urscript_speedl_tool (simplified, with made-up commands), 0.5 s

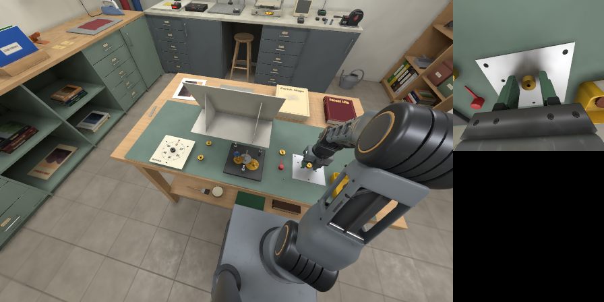R 375 599 334, 0 100 0, 97 -1 -25, 38. Camera 630, 0 83 56, 100 0 0

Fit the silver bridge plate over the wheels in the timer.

speedl(in_tool([0.000, 0.000, 0.003, 0.00, 0.00, 0.00]), a=5)
rq_move(255)
